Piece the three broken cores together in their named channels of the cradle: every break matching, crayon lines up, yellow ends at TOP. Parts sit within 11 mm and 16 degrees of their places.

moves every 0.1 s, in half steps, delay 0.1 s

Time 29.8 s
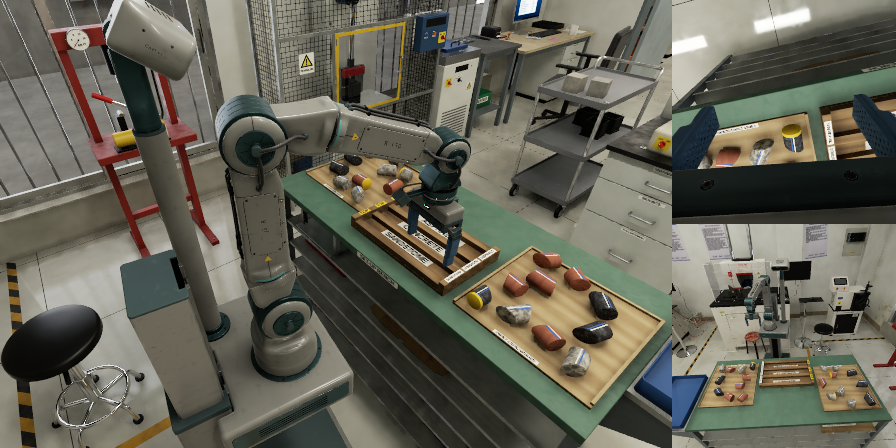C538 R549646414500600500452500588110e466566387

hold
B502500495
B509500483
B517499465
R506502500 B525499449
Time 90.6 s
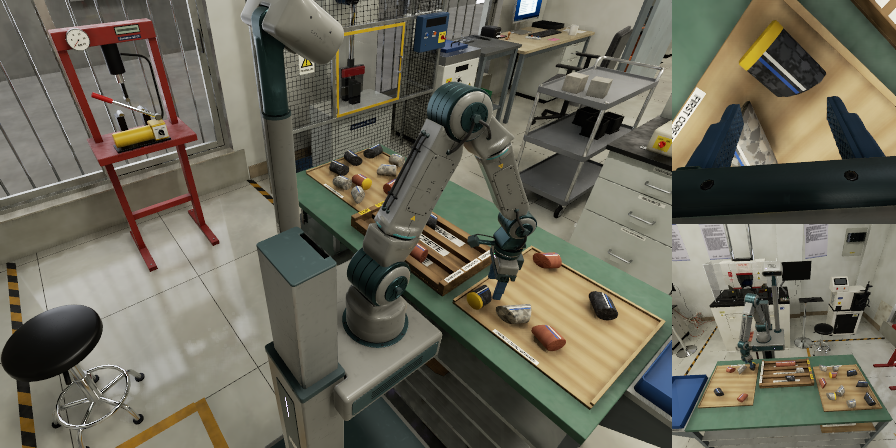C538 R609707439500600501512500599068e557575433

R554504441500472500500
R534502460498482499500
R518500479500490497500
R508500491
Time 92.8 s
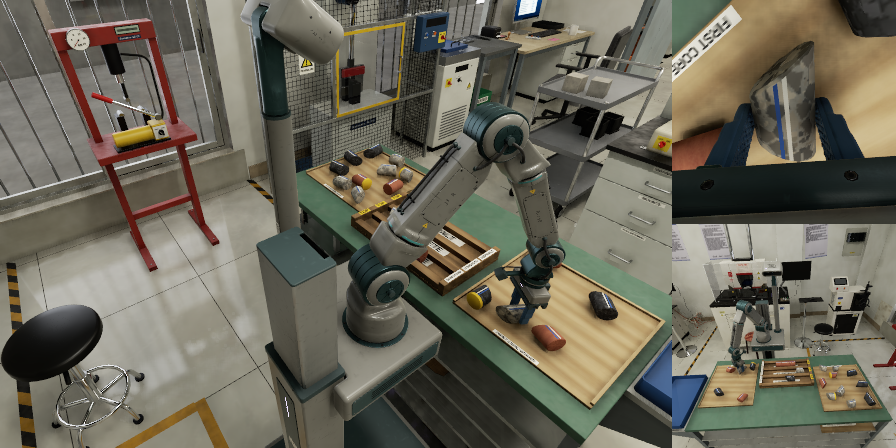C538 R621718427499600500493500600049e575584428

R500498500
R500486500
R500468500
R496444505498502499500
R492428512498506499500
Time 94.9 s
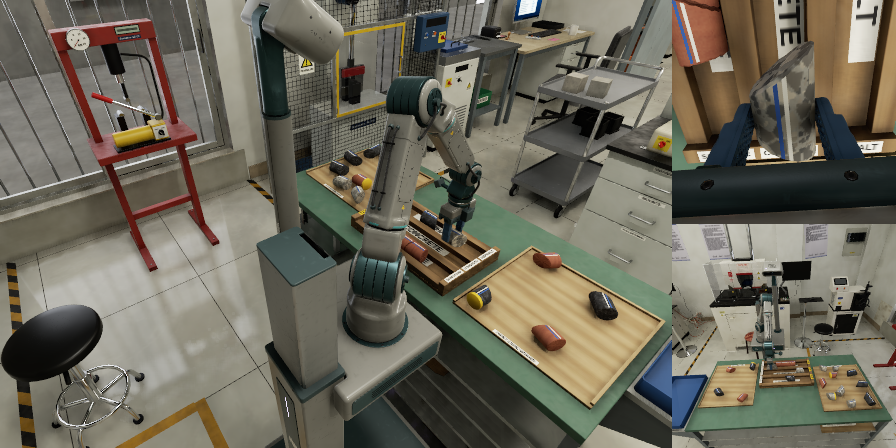C538 R588701491501600500580500560049e539578454

hold
hold
R500506500
R500516500
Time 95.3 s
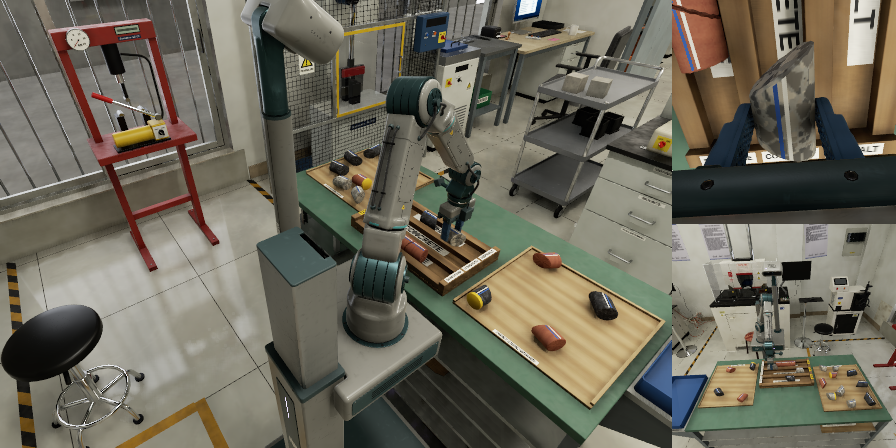C538 R588701491500600500581500559049e539578454

R500528500
R500536500
R500542500
R500542500
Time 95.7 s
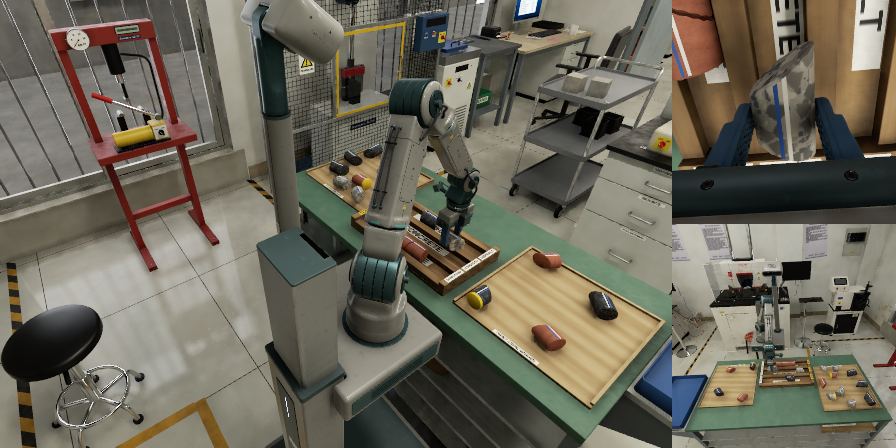C538 R588707491500600500581500559049e541580457

R500536500
R500528500
R500518500
R500510500
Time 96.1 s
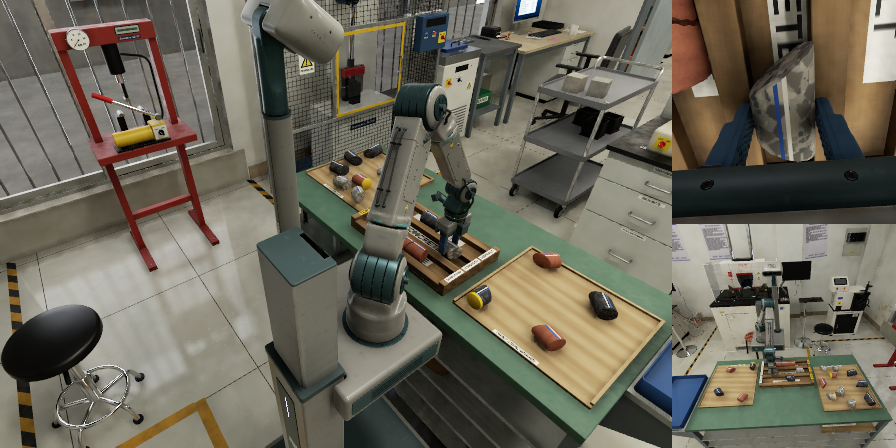C538 R588715491500600500581500559049e545584462

R500504500
hold
hold
R498500499499500502511
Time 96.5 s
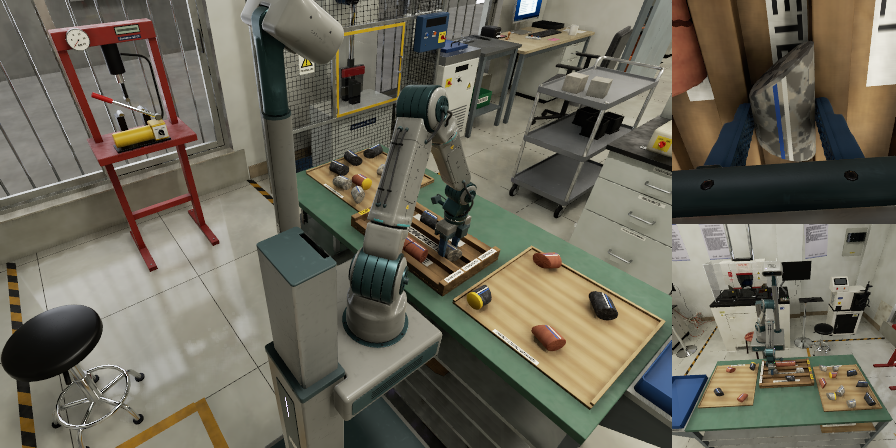C538 R588717491500600500581500559049e546585463

hold
hold
hold
R500498500
R500488500
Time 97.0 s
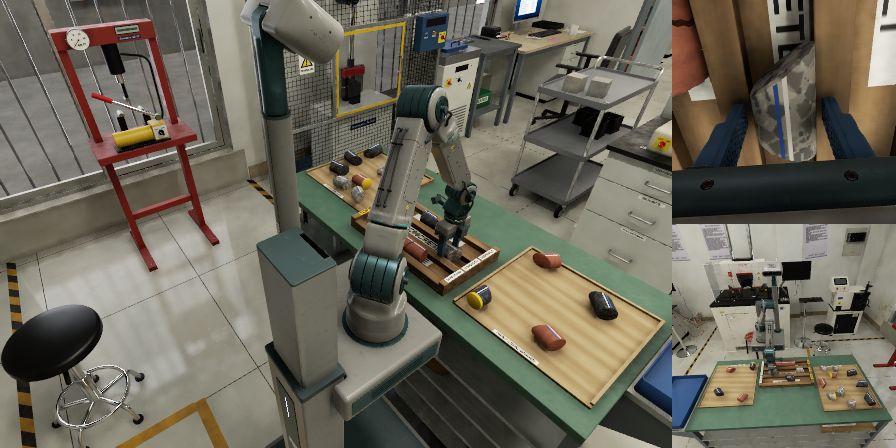C538 R588717491500600499581501559060e546585463

R500474500
R501458498500498500500
R507450495500496500500
R520456486500486500500
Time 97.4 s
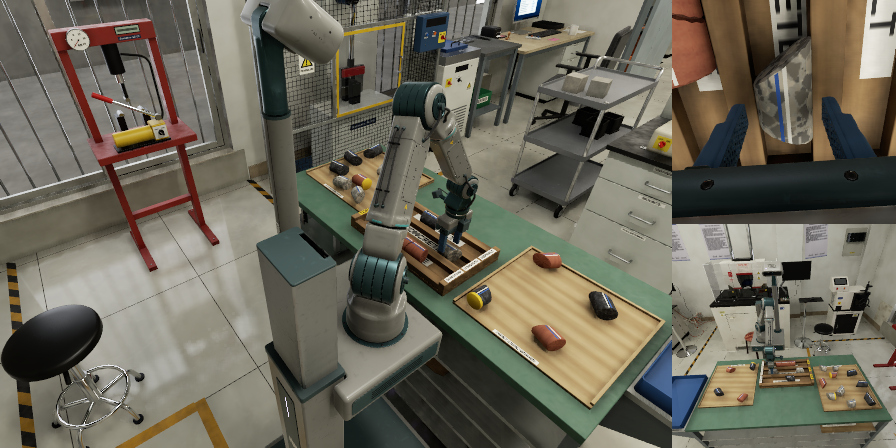C538 R588710491500600500580500560060e543583460

R538472474500472500508
R565488458500456500500
R586496445500440500500
R600500435500430500500
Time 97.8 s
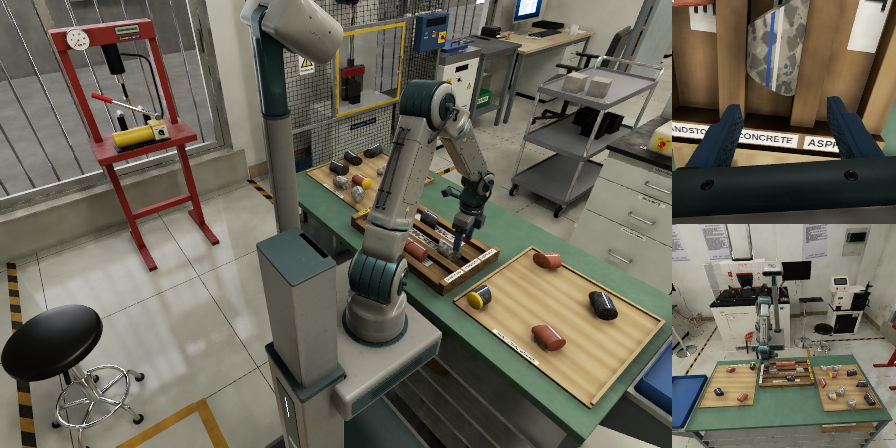C538 R598705484500600500562500578068e546580454

R607502431500426500500
R608502429500426500500
R608502429500424500500
R607500431501424498500
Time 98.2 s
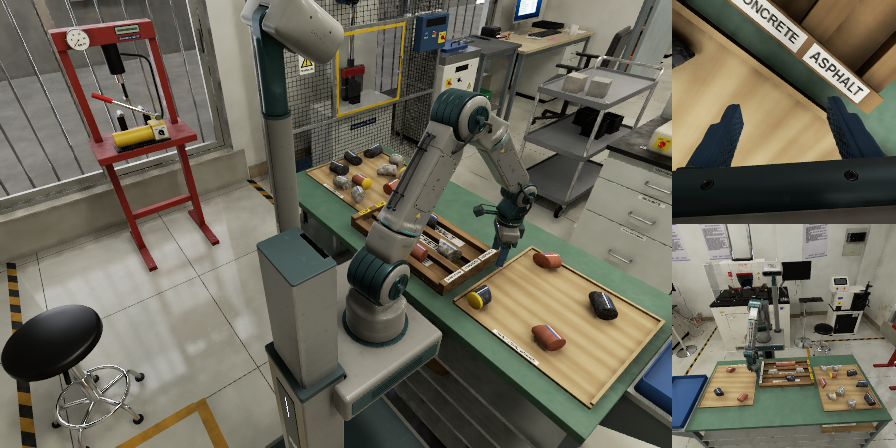C538 R622705469499600499511501599068e562583447

R607502431501424498500
R608502429500424500500
R609502430500424500500
R608502432500424500500
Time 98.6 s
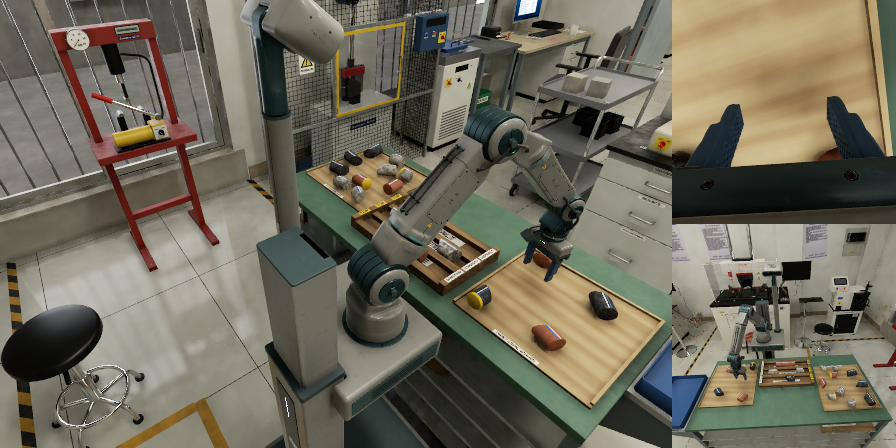C538 R645706454499600500455500589068e578589436

R607504431500426497500
R604504431500426497500
R600504433500428500500
R586504442500440500500
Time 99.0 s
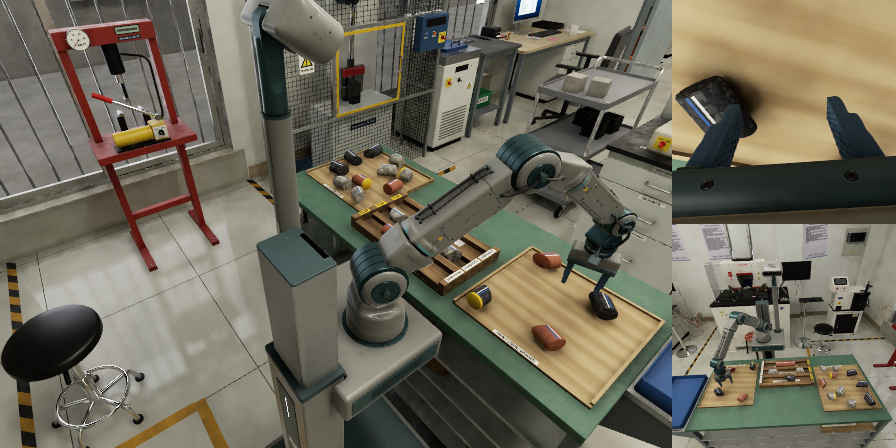C538 R668707439499600500414500551068e593599425

R569504456501452498500
R546500471500466497500
R528500482498480499500
R512500492
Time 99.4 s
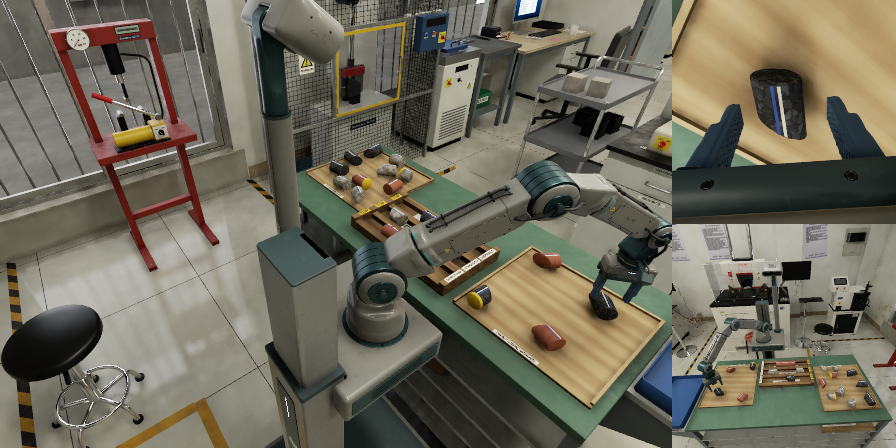C538 R681707430499600500402500521068e602610417

R503502500500498500500
hold
hold
R500506506501500498500
R499516510
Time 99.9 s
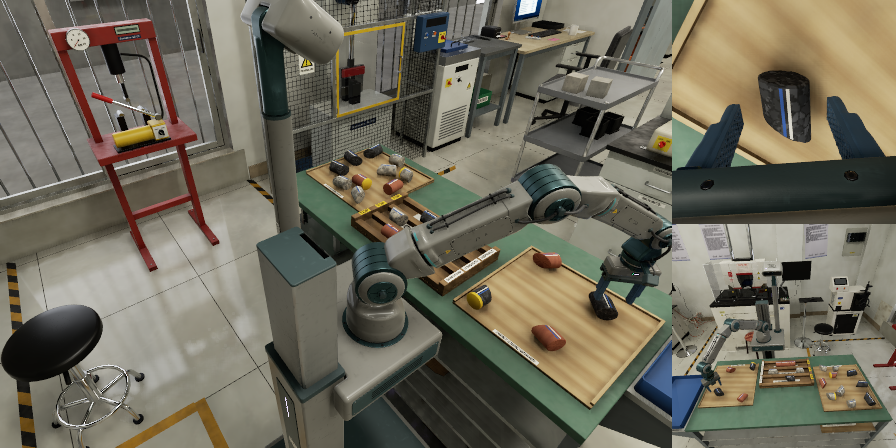C538 R682708430499600500402499519068e603612416

R499530510
R502538507
R502538504
R500532500501502498500
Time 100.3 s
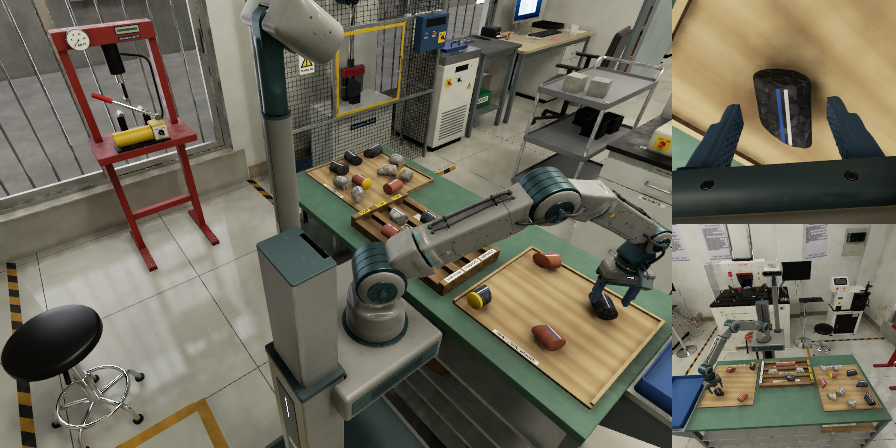C538 R682713431500600500402500519068e604615417

R498520499
R500512500
hold
hold
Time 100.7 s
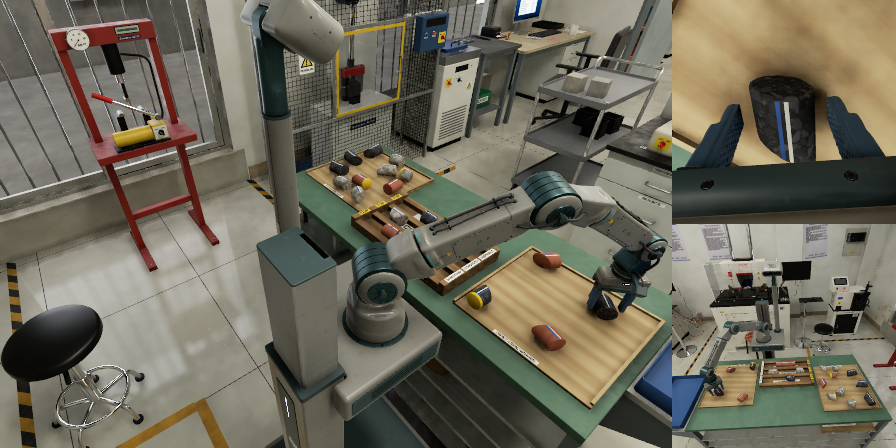C538 R682718432500600501402500520068e605617417

hold
R498500499500500500470
R500500500
hold
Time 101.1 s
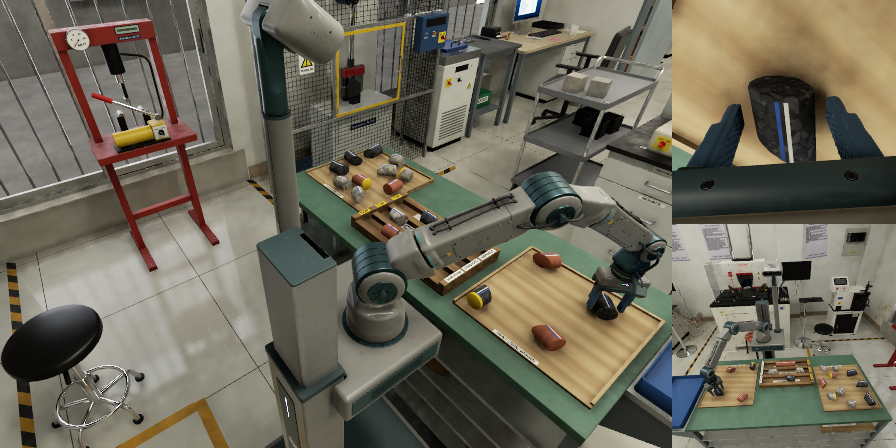C538 R682719432500600501402500520052e606617417

hold
R500496500
R500484500
R496468502500502500500
R484444513500512500500
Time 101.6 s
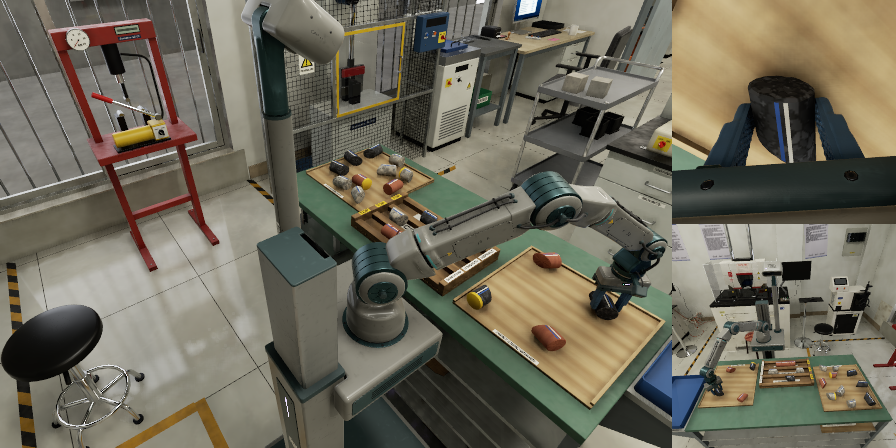C538 R682718432500600501402500520049e605616417

R470426529500524500500
R447428550500542500500
R426446568500556500500
R412470578499568502500
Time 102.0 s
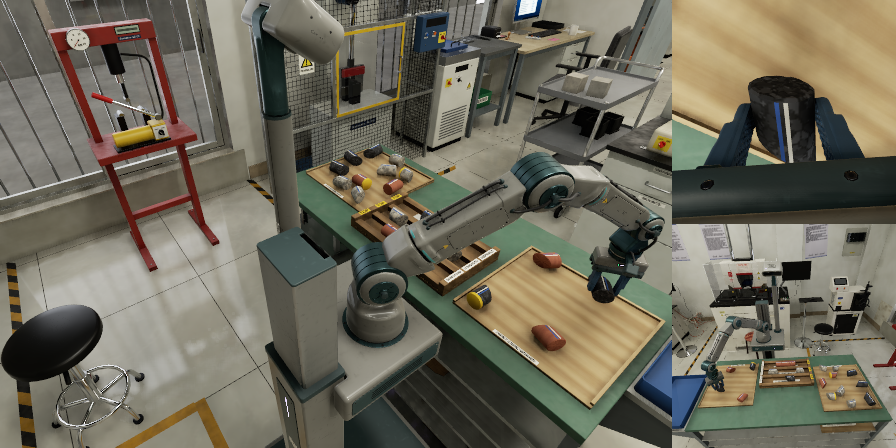C538 R676704438501600501407500538049e598605421

R406488585500574503500
R405496587502576501500
R405498587500576500500
R405498587500576500500
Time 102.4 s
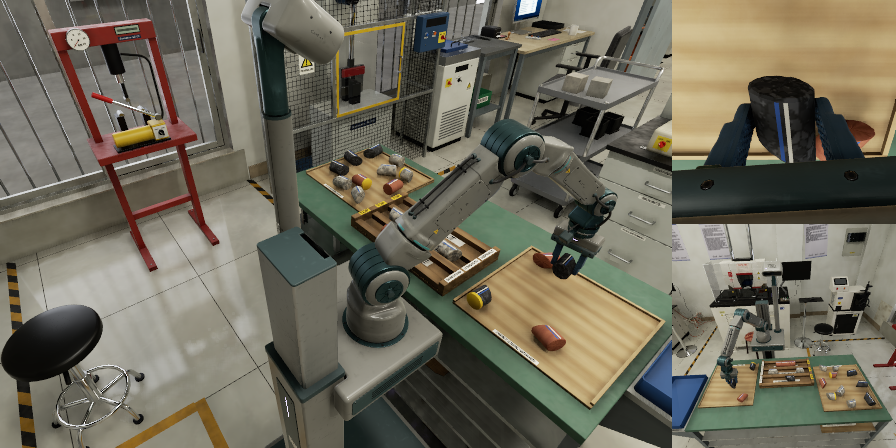C538 R656701456500600500440500580049e585593433

R405500587502576501500
R406500585502576501500
R406500585500578500500
R405498587499578502500e432490561
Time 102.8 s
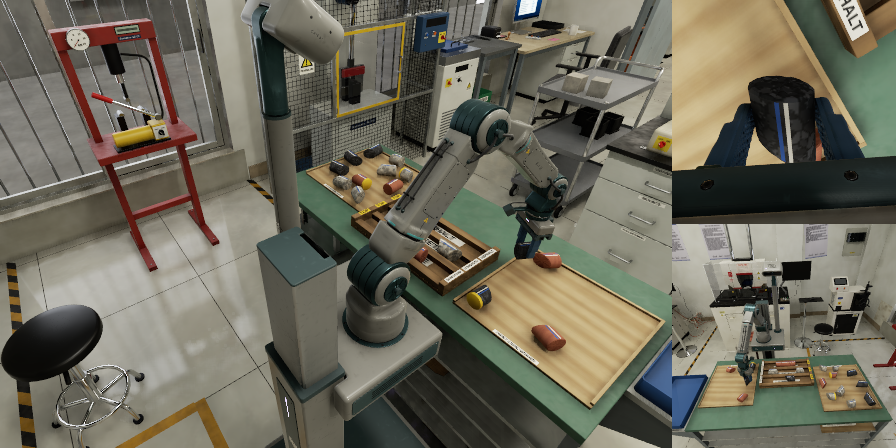C538 R636701475501600500493500600049e571587446

R405498587502576501500
R409500585502574501500
R413500581500572500500
R423498568500562500500
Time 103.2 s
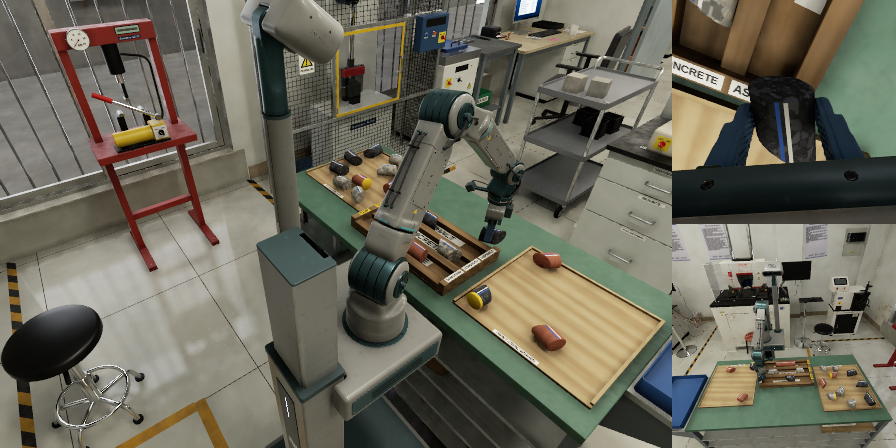C538 R615701494500600500549500587049e556586457

R438498555500548500500
R460498537500534500500
R478500523500520500500
R489500509500510500500
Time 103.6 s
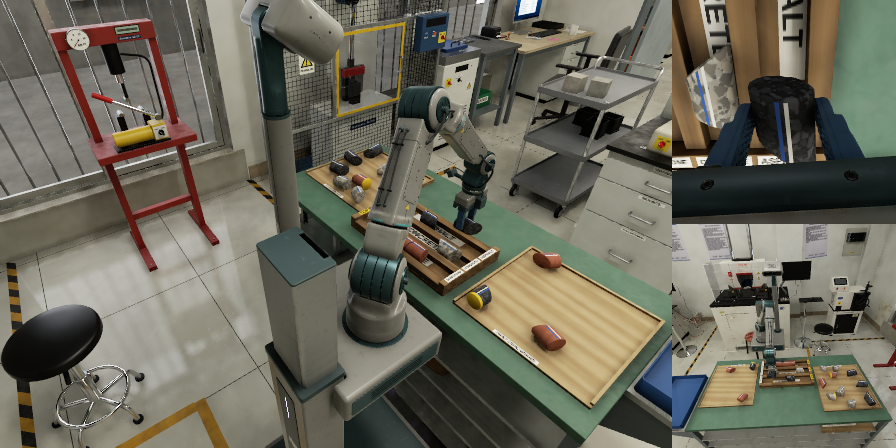C538 R601701506501600499578500563049e546586464

R497498500
hold
hold
R500506503502500501500
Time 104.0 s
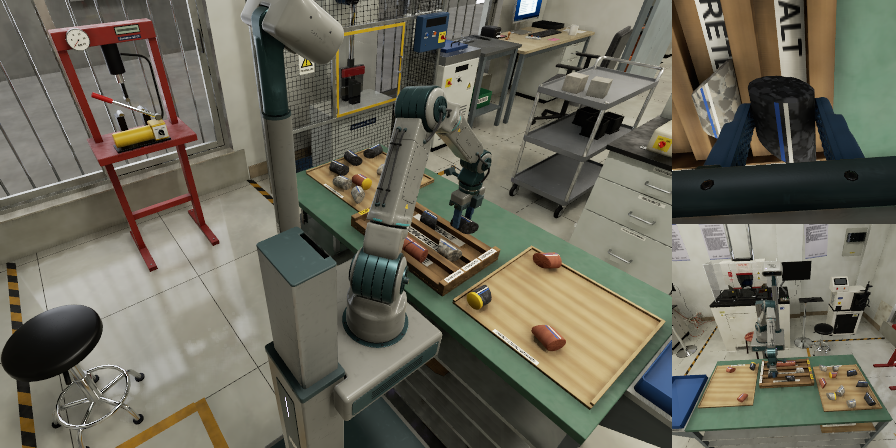C538 R600701507500600499581500559049e545586465

R502516504
R503528503
R502538501
R497542500
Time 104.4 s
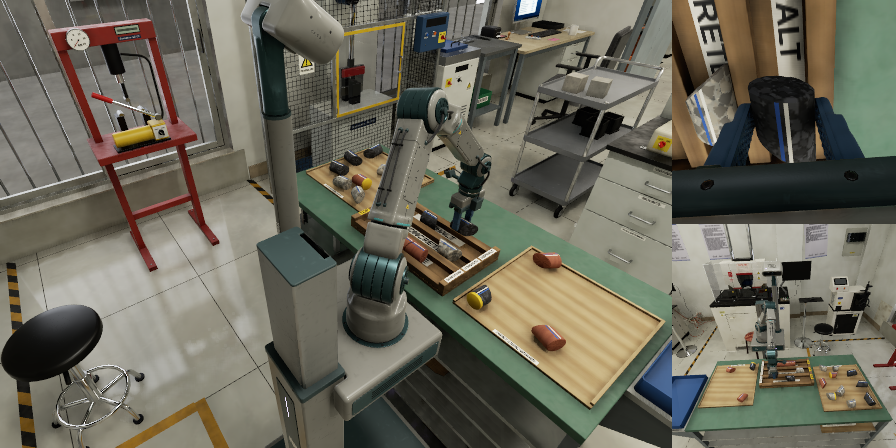C538 R600704508500600500581500559049e547588466

R497542500
R500536500
R501530498
R500520500
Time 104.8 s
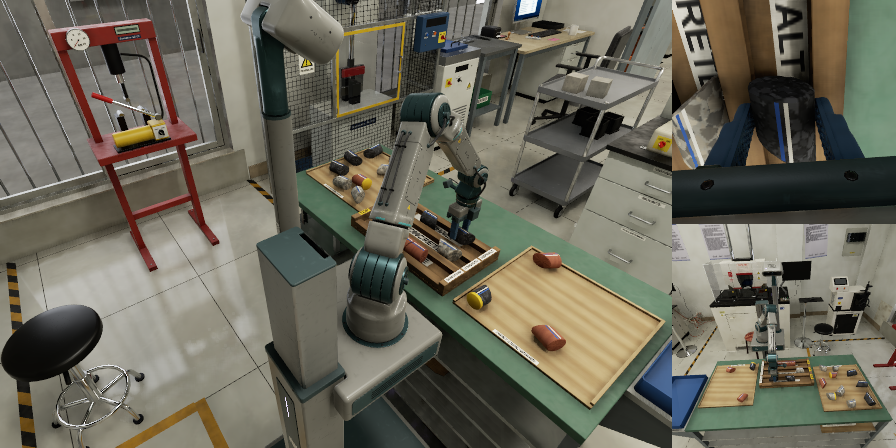C538 R600714508500600500581500559049e550592470

R500512500
R500504500
hold
hold
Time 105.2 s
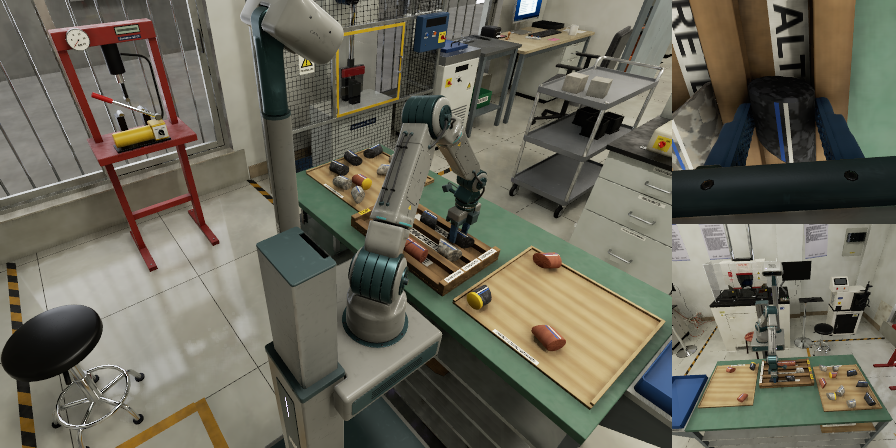C538 R600717508500600500581500559049e551594471

R500498500
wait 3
R500500500500500500511
hold
hold
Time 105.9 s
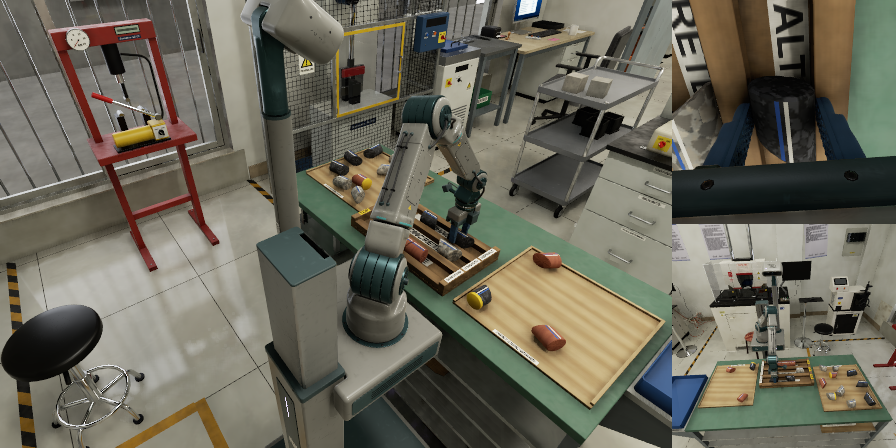C538 R600717508500600500581500559060e551594471

hold
R500496500
R501486498
R501472498
R501456498
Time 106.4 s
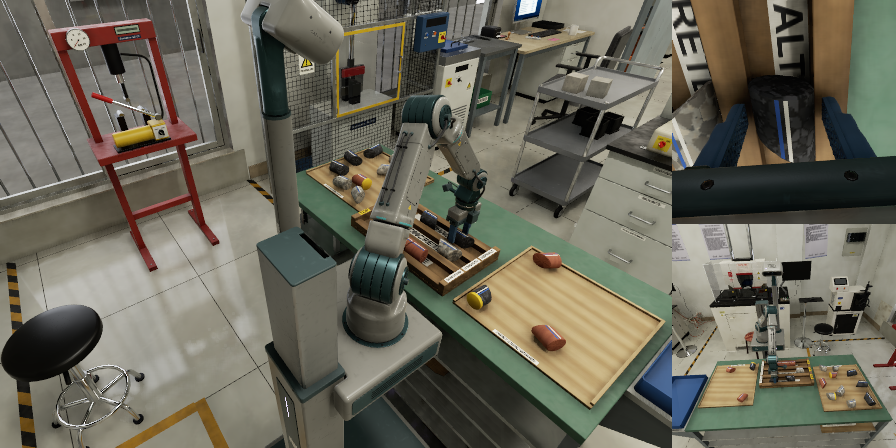C538 R600716508500600500581500559060e550593471

R510452495500496500500
R527462487500488500500
R552478476500478500508
R578492467500468500500
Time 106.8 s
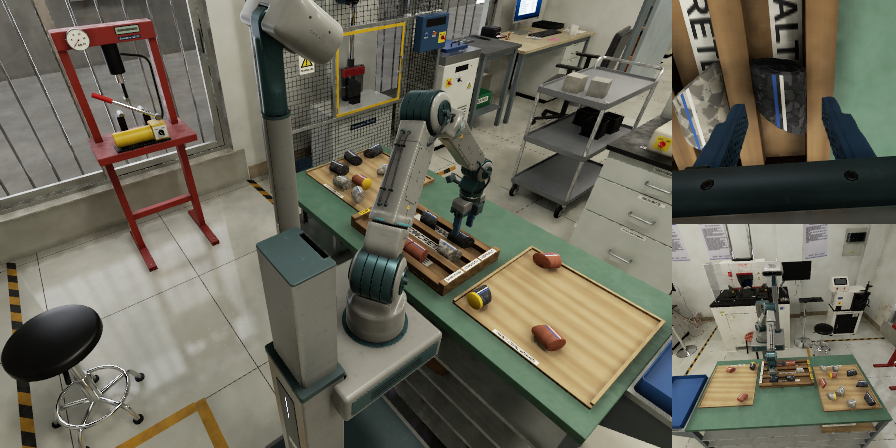C538 R603707507500600500578500562060e549589467

R600500460500458500500
R613502452500452500500
R618504448500450500500
R618504448500450500500
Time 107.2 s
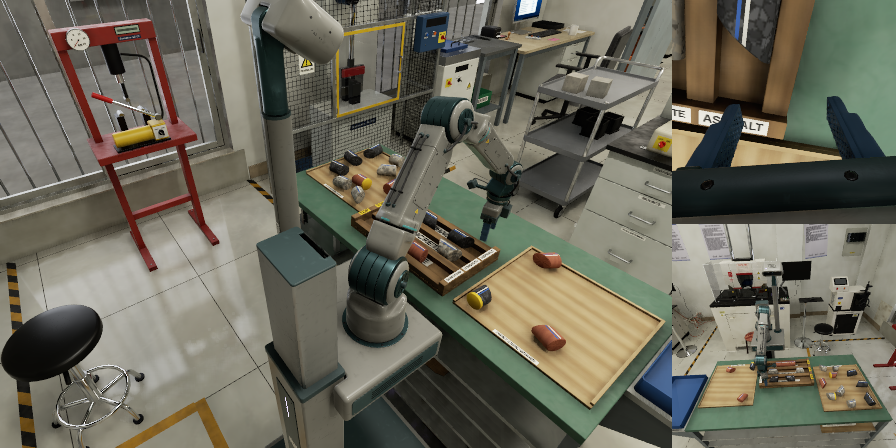C538 R623706498500600500556500583068e563592462

R618504451500450500500
R615504451501452498500
R607506455501456498500
R589506460501462498500
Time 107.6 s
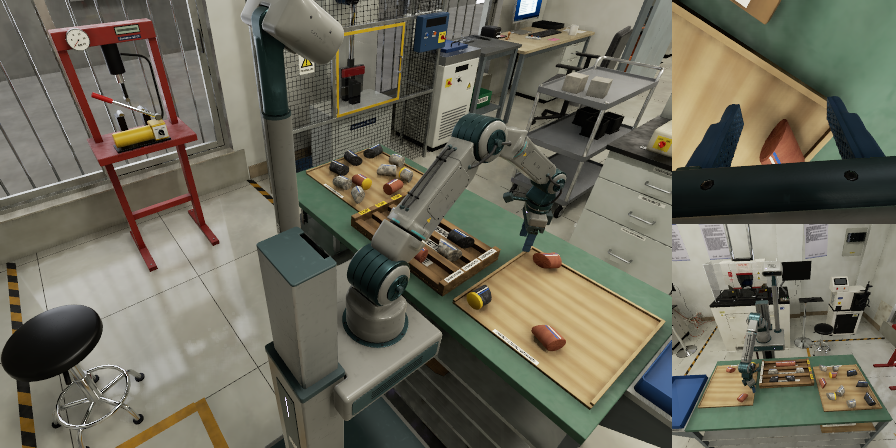C538 R649707487499600500522500598068e580601456

R567504471500470500500
R545502481498480499500
R525500490500490497500
R510500495
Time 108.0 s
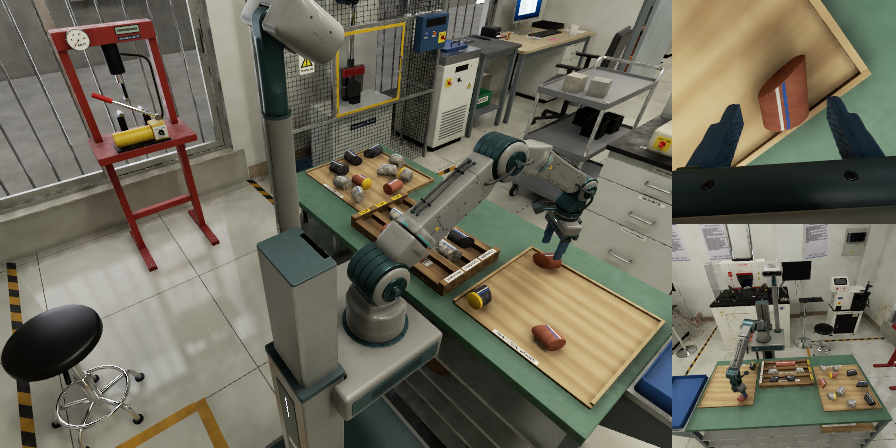C538 R664708480499600500499500600068e591610451

hold
R500500500500500500500
hold
R502502501
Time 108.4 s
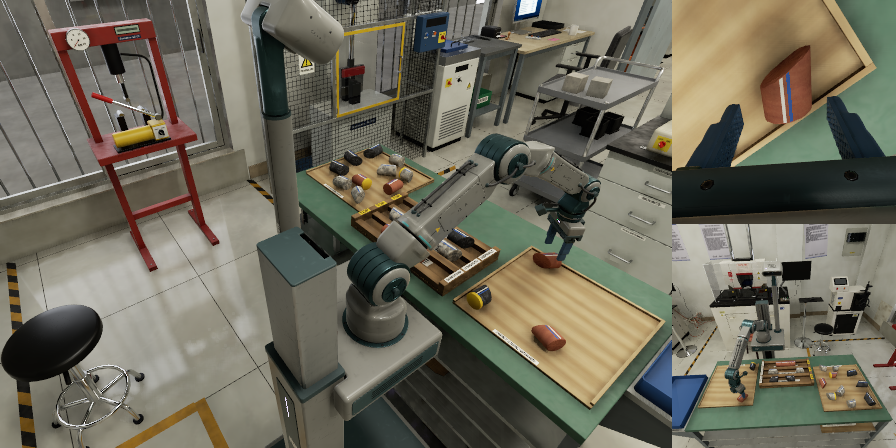C538 R666708480500600500497500600068e591610450

R503510503
R505520504
R505532504
R503536503
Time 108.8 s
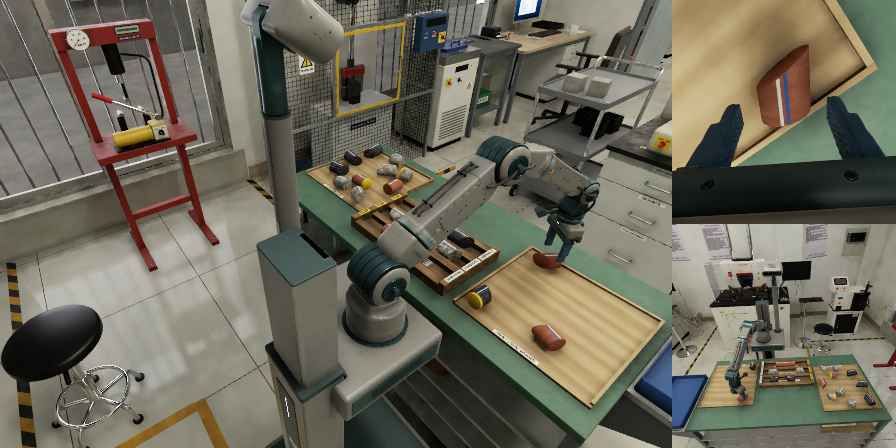C538 R666711480500600500497500600068e592612451

R502532501
R499526502
R500518500
R500510500
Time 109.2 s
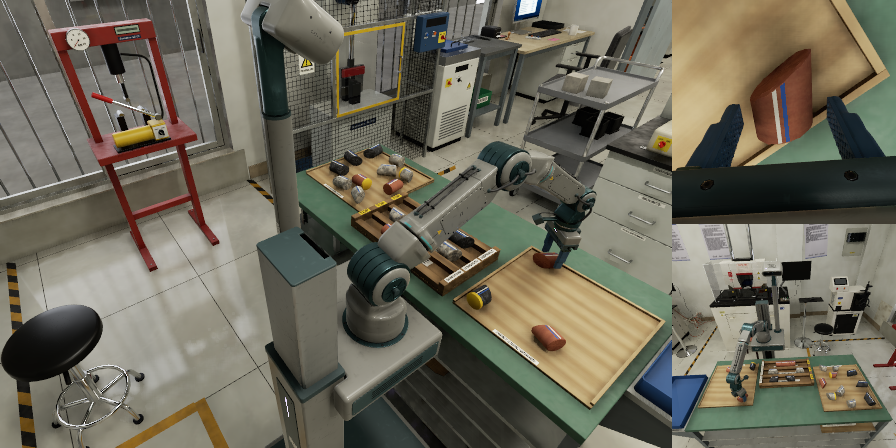C538 R667718481500600500497500600068e594616452

hold
hold
R498500499500498500470
hold
hold
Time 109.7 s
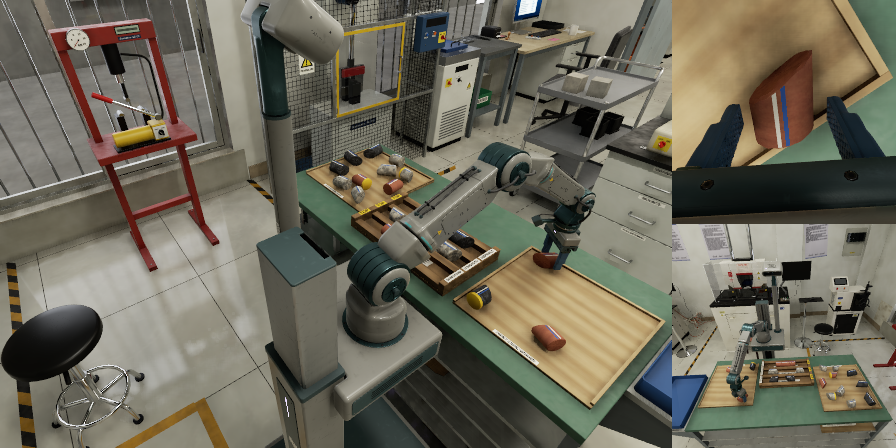C538 R666719481500600500496500600061e594616452

hold
hold
R499488502
R497472500
R484448500500490500500
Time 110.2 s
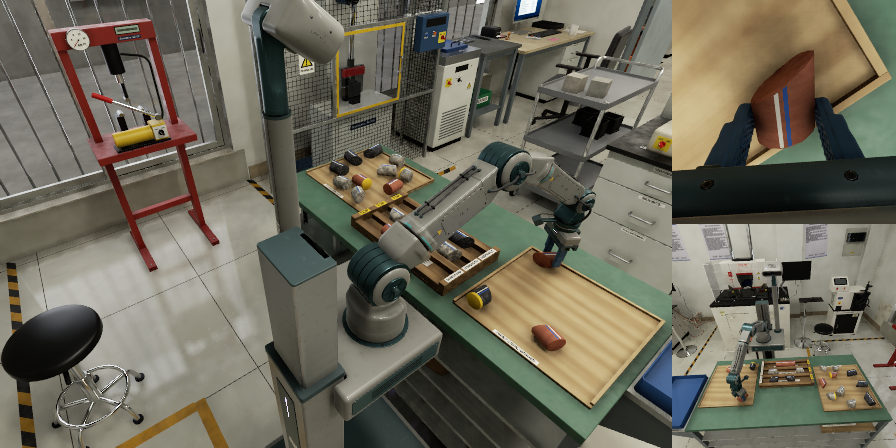C538 R666717481500600500496500600049e594616452

R464428499500478500500
R435428499500458500500
R409442499500440500500
R389466497500428500500
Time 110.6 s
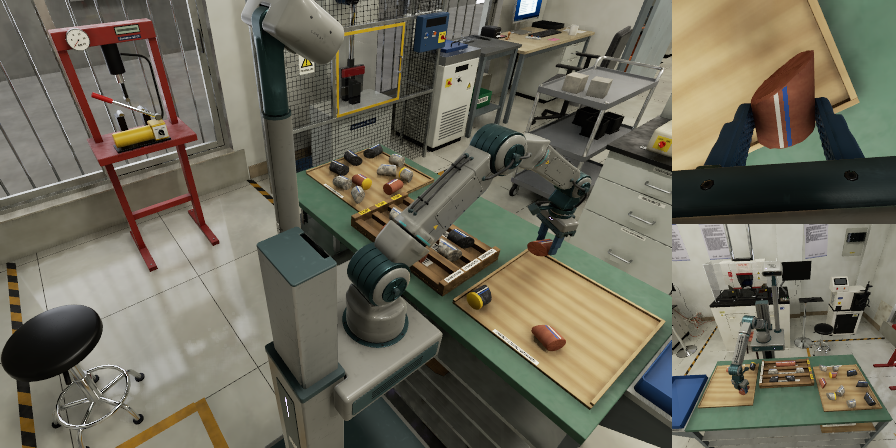C538 R656704481500600500473500596049e587604449

R378484498499422502500
R374494497499418502500
R375498498499418502500
R374500497499418502500
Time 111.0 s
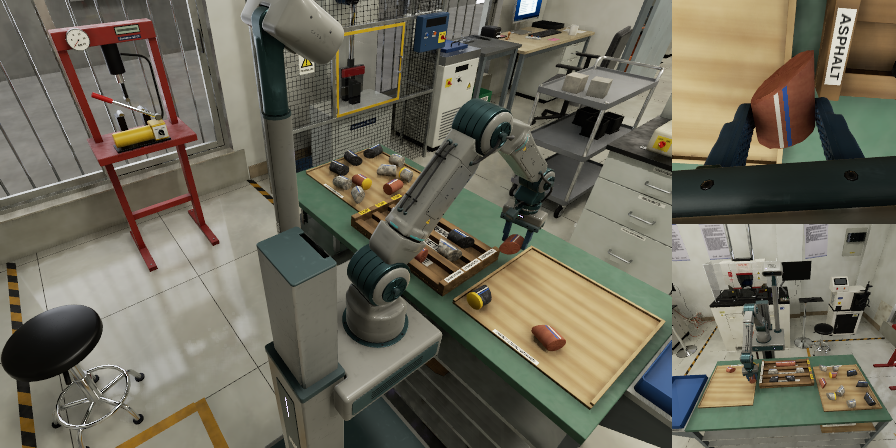C538 R630700480500600500423500564049e573588442

R372500499500418500500
R375498498500418500500
R375498498499418502500
R378500498499420502500
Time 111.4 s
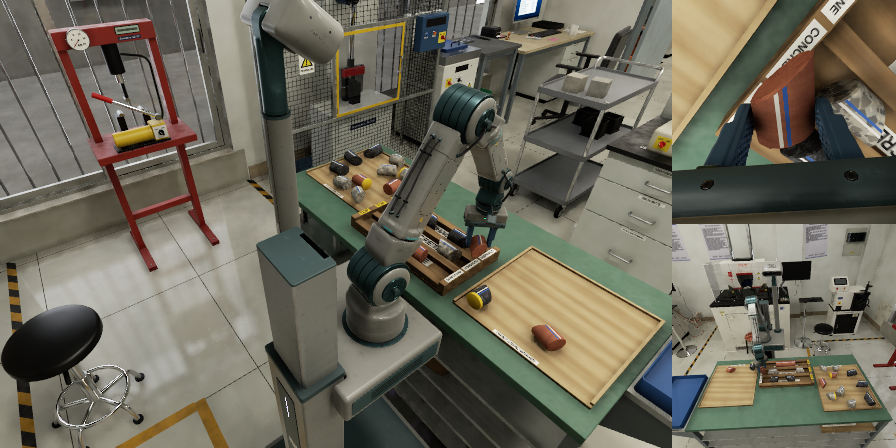C538 R602700480501600500400501507049e561578436

R381500498499424502500
R395498497499432502500
R415498498500444500500
R442500500500462500500
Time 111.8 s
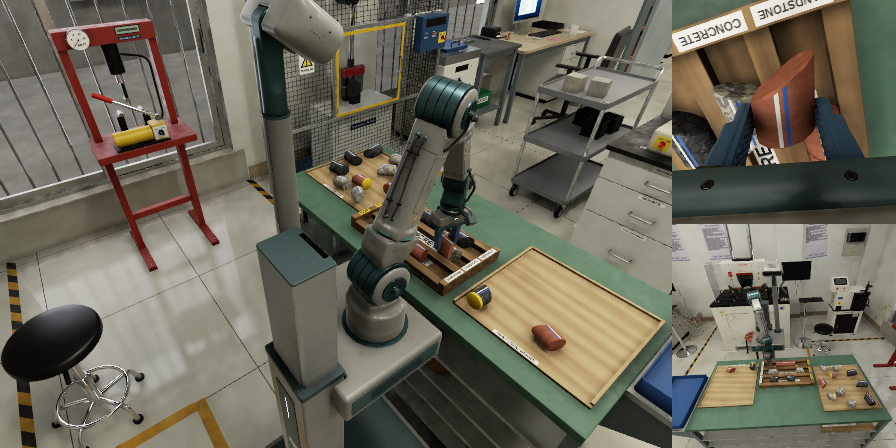C538 R578700480500600500411500454049e550573432

R464500499499478502500
R484498500500488503500
R494498500
R500498500500500500500
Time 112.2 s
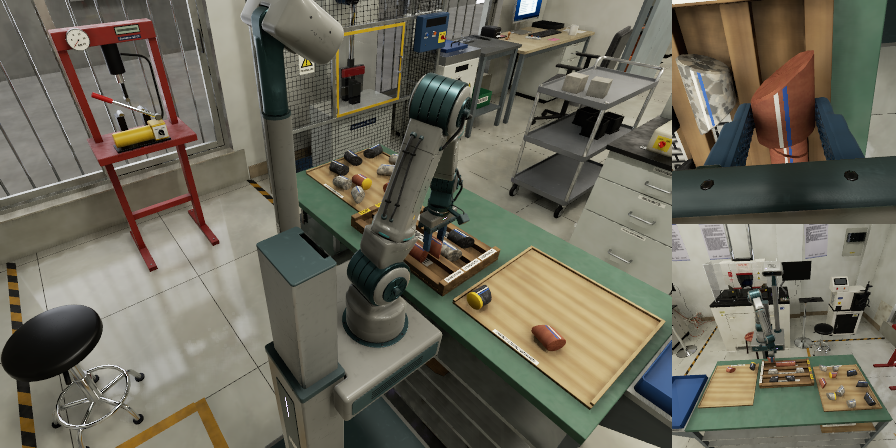C538 R571700480499600500420500440049e547571431

R500500500
hold
hold
R499504504
R498514509500502500500
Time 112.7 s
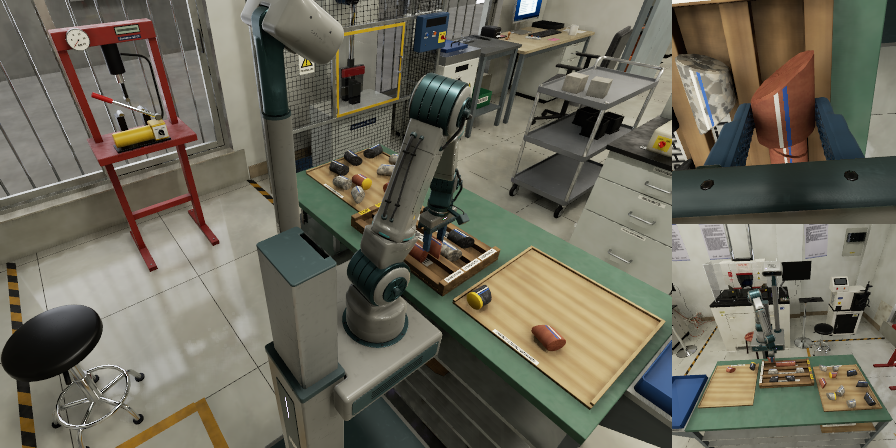C538 R571700480500600500420500440049e547571431

R498526509
R498536506
R497544503
R497544503
